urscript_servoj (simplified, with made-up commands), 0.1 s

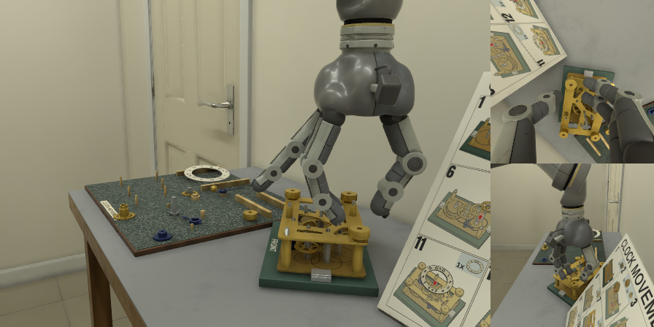R joints -42 77 -77 101 53 90 129, 615 -69 111, 0 0 -100, -85 52 0, 35, tips 0 -31 176, 30 28 178, 0 27 178, -30 120 161. Torso joints 877. Base. Camera 267 -438 267, 45 86 -22, 89 -46 1
servoj([-0.7376, 1.3475, -1.3505, 1.7603, 0.9258, 1.5653, 2.2528])
rq_move(197)
set_thumb([0.000, -0.031, 0.176])
set_index([0.030, 0.028, 0.178])
set_middle([0.000, 0.027, 0.178])
set_ring([-0.030, 0.120, 0.161])
set_torso([0.877])
set_base([0.000, 0.000, 0.0000])

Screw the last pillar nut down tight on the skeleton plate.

servoj([-0.7783, 1.2795, -1.3664, 1.7738, 0.8564, 1.5692, 2.1797])
set_middle([0.000, 0.027, 0.179])
set_ring([-0.030, 0.124, 0.157])
set_base([0.000, 0.000, -0.0005])
